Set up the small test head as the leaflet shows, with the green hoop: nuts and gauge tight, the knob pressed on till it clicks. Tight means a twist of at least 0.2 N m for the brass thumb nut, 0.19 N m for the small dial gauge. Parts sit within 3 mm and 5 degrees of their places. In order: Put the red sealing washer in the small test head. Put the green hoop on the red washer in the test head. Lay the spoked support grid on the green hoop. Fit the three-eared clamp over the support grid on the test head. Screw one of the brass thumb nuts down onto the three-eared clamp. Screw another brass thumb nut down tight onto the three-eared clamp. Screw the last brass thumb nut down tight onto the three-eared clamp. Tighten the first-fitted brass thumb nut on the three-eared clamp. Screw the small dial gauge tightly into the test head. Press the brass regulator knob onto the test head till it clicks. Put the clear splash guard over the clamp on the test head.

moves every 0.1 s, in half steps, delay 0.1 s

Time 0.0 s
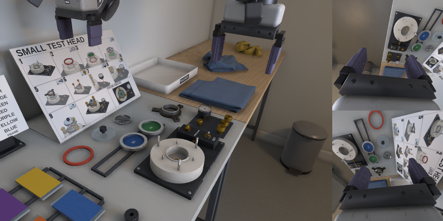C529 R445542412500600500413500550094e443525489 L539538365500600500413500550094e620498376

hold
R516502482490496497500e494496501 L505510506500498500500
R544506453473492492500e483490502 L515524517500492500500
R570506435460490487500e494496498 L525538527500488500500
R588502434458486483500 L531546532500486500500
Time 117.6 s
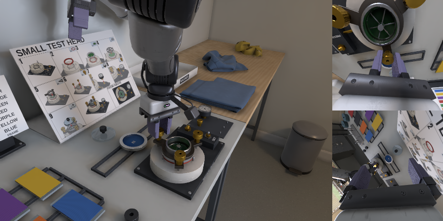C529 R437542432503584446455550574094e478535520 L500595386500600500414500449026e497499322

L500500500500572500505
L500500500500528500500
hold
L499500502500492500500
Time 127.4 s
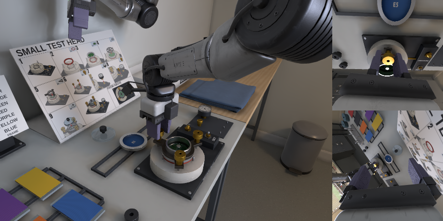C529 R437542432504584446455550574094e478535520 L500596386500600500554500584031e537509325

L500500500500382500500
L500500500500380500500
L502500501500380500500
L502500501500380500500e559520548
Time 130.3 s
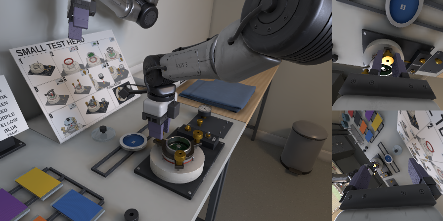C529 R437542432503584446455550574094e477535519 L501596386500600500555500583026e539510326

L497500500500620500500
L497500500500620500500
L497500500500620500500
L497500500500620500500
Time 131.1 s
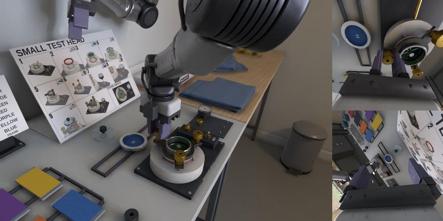C529 R437542432503584446455550574094e477535519 L500596386500600500573500431026e520505321

L499500502500620500500
L499500502500622500500
L499500502500620500500
L499500502500620500500
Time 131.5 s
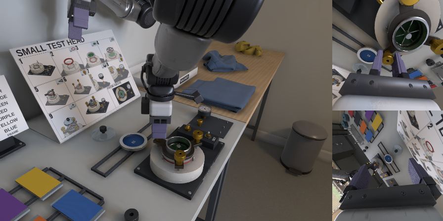C529 R437542432503584446455550574094e478535519 L500596386500600500494500400026e511503320

L499500502500622500500
L500500500500620500500
L500500500500620500500
L500500500500620500500e432484516
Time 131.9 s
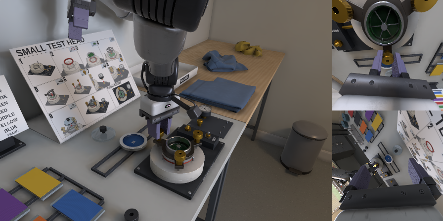C529 R437542432503584446455550574094e478535520 L500596387500600500427500432026e501500321

L500500500500612500510
L500500500500572500505
L500500500500528500500
hold
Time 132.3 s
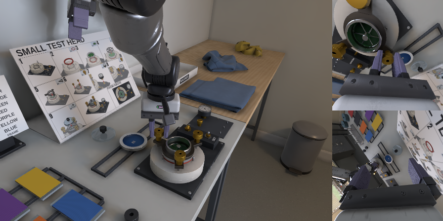C529 R437542432503584446455550574094e478535520 L500596387500600500400500501027e488498325

L500500500500492500500
L499500502500450500500
L500500500500406500500
L503500500500384500500
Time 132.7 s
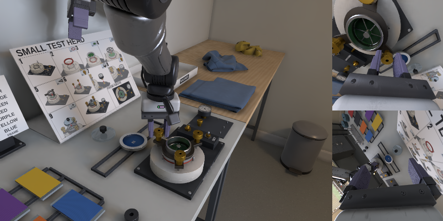C529 R437542432503584446455550574094e478535520 L500596387500600500402500478031e490498324

L500500500500380500500
L499500502500380500500
L498500499500380500500
L500500497500380500500
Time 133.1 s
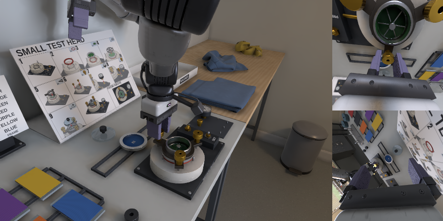C529 R437542432503584446455550574094e478535520 L500596387500600500454500411031e503501321

L500500500499380502500
L500500500499380502500
L500500500502380501500
L500500500502380501500
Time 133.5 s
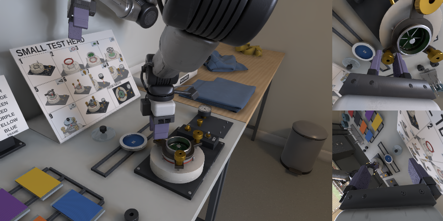C529 R437542432504584446455550574094e478535520 L500596387500600500528500404031e513503320

L500500500500380500500
L500500500500380500500
L500500500500380500500
L500500500500380500500
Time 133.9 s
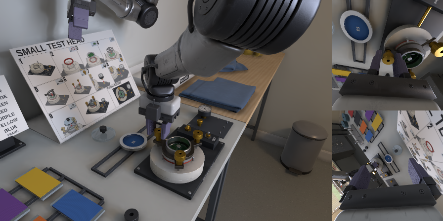C529 R437542432503584446455550574094e478535520 L500596386500600500595500470031e523506321

L502500501500382500500
L500500500500382500500
L501500498500380500500e540512513
L501500498500380500500
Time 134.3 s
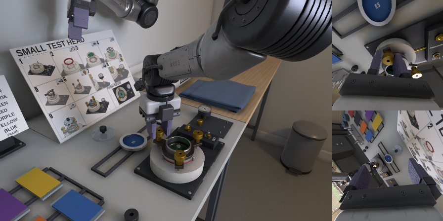C529 R437542432504584446455550574094e478535520 L500596386500600500585500553031e533508324

L502500501500380500500
L500500503500380500500
L500502500500380500500
L500500500500380500500
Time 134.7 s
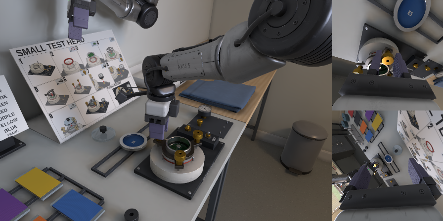C529 R437542432504584446455550574094e477535519 L500596386500600500513500599031e542511328

L502500501500380500500
L500500503499380502500e561520549
L500500500499380502500
L500500500500380500500
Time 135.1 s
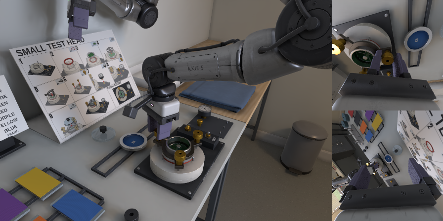C529 R437542432504584446455550574094e477535519 L500596386500600500433500574031e555515336

L500500503500380500500
L500502503500380500500e560524592
L499500502500388500484
L498500499500430500500
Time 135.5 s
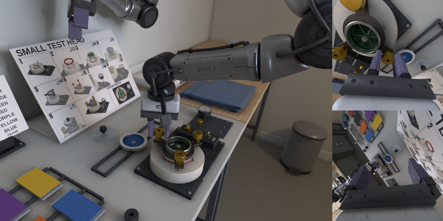C529 R437542432504584446455550574094e477535519 L501596387500600500400500496031e569520353

L500500500500474500500
hold
hold
hold
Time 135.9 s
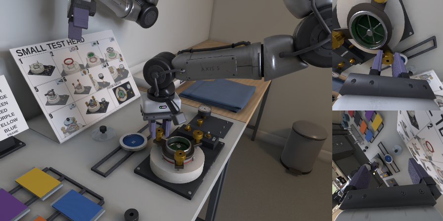C529 R437542432503584446455550574094e478535520 L500596387500600500403500475025e573521361

hold
hold
L500500500499546502500
L500500500499594502500e455482415
L500500500500616500500
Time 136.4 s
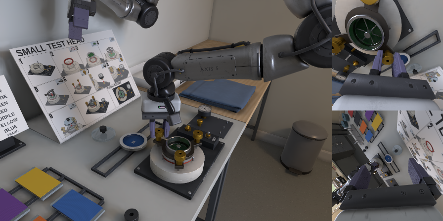C529 R437542432503584446455550574094e478535520 L500596387500600500400500496025e572521358

L500500500500616500500
L498500499500618500500
L498500499500616500500e431476432
L498500499500616500500
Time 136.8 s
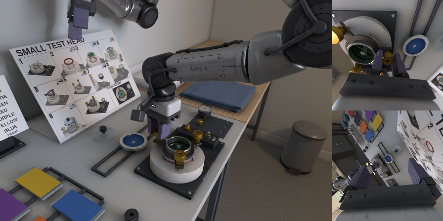C529 R437542432503584446455550574094e477535519 L501596386500600500424500565025e559516340

L498500499500618500500
L498500499500618500500
L498500499500616500500
L498500499500616500500
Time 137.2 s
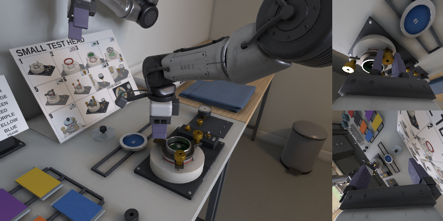C529 R437542432503584446455550574094e478535520 L501596386500600500497500600025e546512330

L498500499500616500500
L498500499500618500500
L497500500500618500500
L497500500500616500500
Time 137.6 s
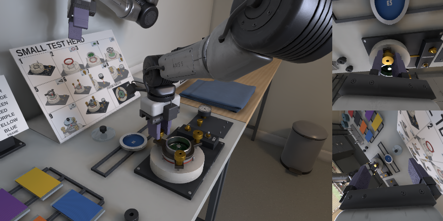C529 R437542432503584446455550574094e478535520 L501596386500600500580500560025e535509325

L497500500500616500500
L497500500500616500500
L497500500500616500500e450488489
L497500500500616500500
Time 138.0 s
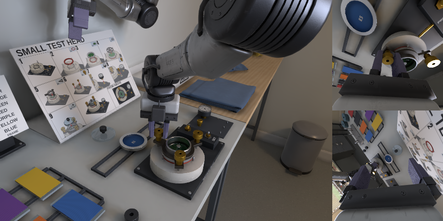C529 R437542432503584446455550574094e478535520 L500596386500600500598500481025e526507322

L497500500500616500500
L499500502500616500500
L499500502500616500500
L499500502500618500500
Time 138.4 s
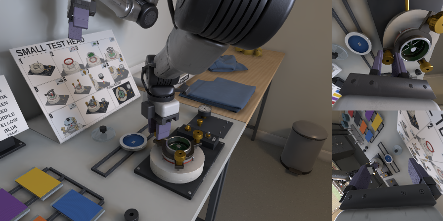C529 R437542432503584446455550574094e477535519 L500596386500600500551500414025e517504321

L499500502500618500500
L499500502500616500500
L499500502500616500500
L499500502500618500500
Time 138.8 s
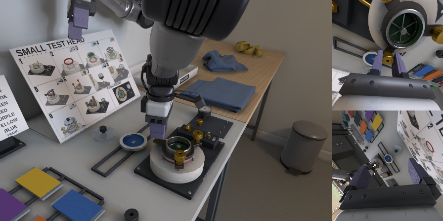C529 R437542432503584446455550574094e477535519 L500596386500600500470500404025e508502320

L500500500500620500500
L500500500500620500500e436486514
L501500498500614500500
L500500500500590500500
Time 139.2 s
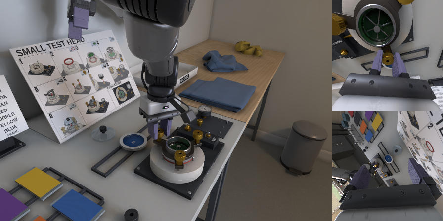C529 R437542432503584446455550574094e477535519 L500596387500600500409500458026e497499322

L500500500498564499500
L500500500499538502500
L500500500500522500500
L500500500500510500500
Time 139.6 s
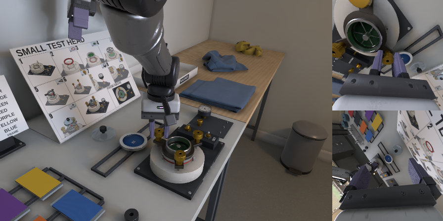C529 R437542432503584446455550574094e478535520 L500596386500600500400500498025e489498325

hold
hold
L500500500500502500510
L500500500500502500509
hold
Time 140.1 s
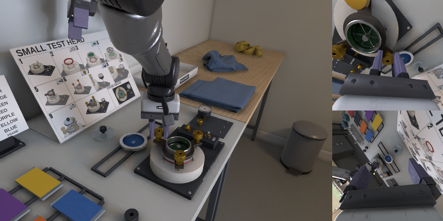C529 R437542432503584446455550574094e478535520 L500596386500600500400500500026e488498325

hold
hold
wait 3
L499490502500472500500
L499480502500442500500
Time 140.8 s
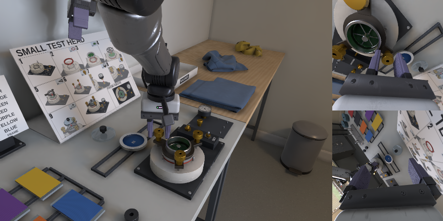C529 R437542432503584446455550574094e478535520 L500596386500600500400500501034e488498325

L503472500500414500500
L508470499500396500500
L518474499500386500500
L528480499500386500500
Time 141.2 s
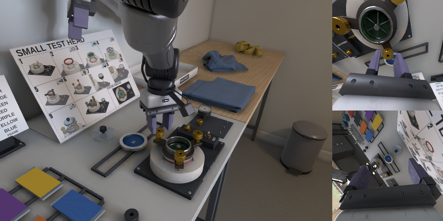C529 R437542432503584446455550574094e478535520 L501591387500600500415500447034e497497320

L534488498500386500500
L536492500500386500500
L537496501499384502500
L537498501499384502500
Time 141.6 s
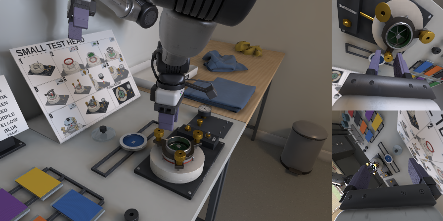C529 R437542432504584446455550574094e478535520 L507588386500600500482500402034e511498317

L538500499500386500500
L537500498502386501500
L538502499500384500500
L538504499500386500500
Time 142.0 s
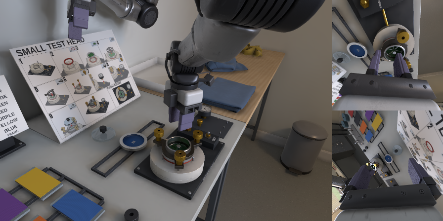C529 R437542432503584446455550574094e478535520 L515588386500600500561500421034e524499317

L537506501500386500500
L536508500500386500500e546502505
L533514500500384500500e544504509
L527522501500392500500e541508512
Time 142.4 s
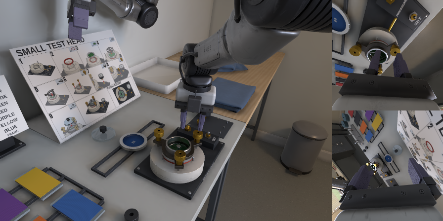C529 R437542432504584446455550574094e478535520 L523589386500600500600500492034e535500317

L519532502500428500500
L507538500500466500481
L500526500
hold
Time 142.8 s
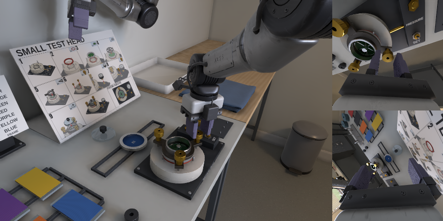C529 R437542432504584446455550574094e478535520 L527595386500600500590500545034e541502320

hold
hold
hold
hold
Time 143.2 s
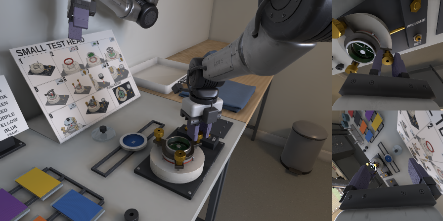C529 R437542432503584446455550574094e477535519 L527596386500600500589500545025e541503321

hold
L498500499500536500500
L498500499500574500500
L498500499500592500500
L498500499499594502500
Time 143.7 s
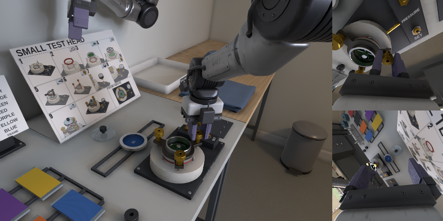C529 R437542432503584446455550574094e477535519 L527596386500600500599500514025e539503320

L497500498499596502500
L497500500500594500500
L497500500500578500500
L499500502500558500500
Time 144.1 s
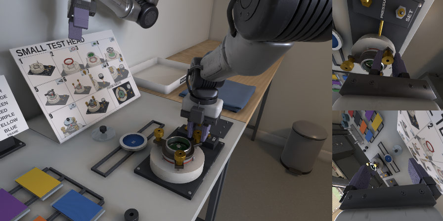C529 R437542432503584446455550574094e478535519 L527596386500600500591500458027e533503320

L499500502500536500500
L499500502500522500500
hold
hold
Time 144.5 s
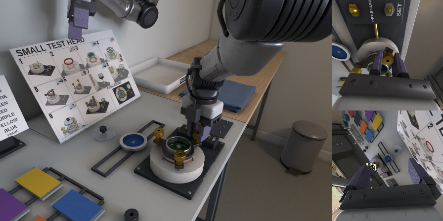C529 R437542432503584446455550574094e477535519 L527596386500600499574500433025e530503319

hold
L497500500502504501510
L497500500502504501508
hold
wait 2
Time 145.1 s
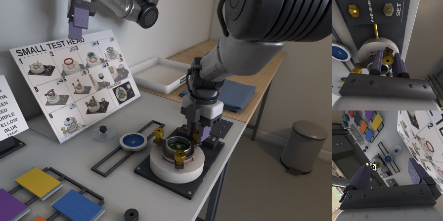C529 R437542432503584446455550574094e478535520 L527596386500600500574500433031e530503319

hold
hold
hold
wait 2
L500482500500472500500e502492494
